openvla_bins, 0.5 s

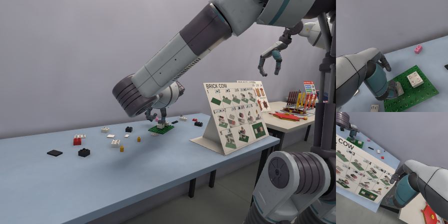R 579 -224 1166, 6 99 8, -65 -2 76, 45, tips 21 26 153, 30 90 155, 5 91 154. L -77 64 1215, -9 97 25, 89 19 -41, 19, tips 24 -31 133, 25 -86 135, 9 -54 92. Base. Camera 394, 9 -97 -24

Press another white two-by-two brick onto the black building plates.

128 128 128 128 128 128 96 128 128 128 128 128 128 128 128 128 128 138 130 128 128 128 42 129 129 129 128 128 128 128 128 128 128 128 128
